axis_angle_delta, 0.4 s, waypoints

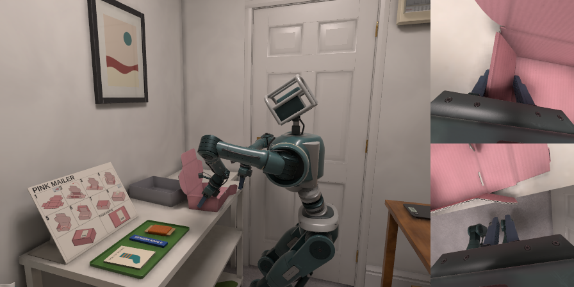R 335 -175 59, 20 5 -98, 1 -100 -4, 14. L 478 72 31, 53 2 -84, 1 -100 -1, 48. Base. Camera -56 1318 574, 34 -93 -17, -94 -34 -1

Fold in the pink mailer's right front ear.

right position: 4.6 -3.2 -3.0; rotation: 0.93 0.18 0.32 2.9
left position: 0.0 0.0 -2.0; rotation: -0.91 -0.37 -0.18 0.4; gripper: 3.8
base: 0.0 0.0 0.0
